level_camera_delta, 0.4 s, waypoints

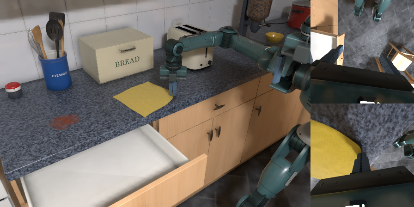R 75 566 983, 1 100 0, 99 -1 -13, 3. L 349 301 546, 0 100 0, 57 0 -82, 110. Camera 1503, 0 54 84, 100 1 0

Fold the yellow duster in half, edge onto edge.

R486479511500533500502 L499500500
